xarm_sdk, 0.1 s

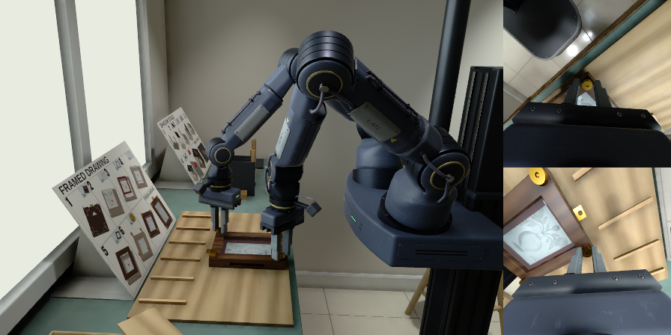R 537 -7 54, 0 0 -100, 91 -42 0, 18. L 367 124 54, 0 0 -100, 71 71 0, 28. Base. Camera 422 1007 549, 3 -95 -30, -100 -3 2
right.set_servo_cartesian([536.9, -7.4, 53.7, 180.0, -0.1, 64.9])
right.set_gripper_position(136)
left.set_servo_cartesian([367.4, 123.7, 54.1, 180.0, 0.0, 135.1])
left.set_gripper_position(213)
base.move(0.0, 0.0, 0.0)

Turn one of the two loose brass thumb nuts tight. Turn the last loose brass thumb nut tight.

right.set_servo_cartesian([537.2, -7.9, 53.9, 180.0, 0.0, 65.1])
right.set_gripper_position(251)
left.set_servo_cartesian([367.7, 123.5, 54.3, 180.0, 0.1, 135.2])
left.set_gripper_position(251)
base.move(0.0, -0.1, 0.0)
